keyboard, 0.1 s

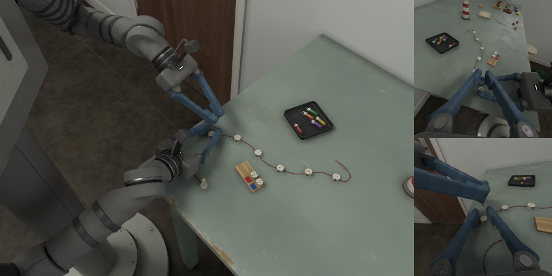R 0 750 549, 57 29 77, 80 0 -60, 18. L 10 691 554, 66 54 -52, -60 -5 -80, 8. Camera 1572, -1 82 58, 100 2 0

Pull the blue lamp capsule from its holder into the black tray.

R> z10 L> d17 r3 w2 i2 j2 x3
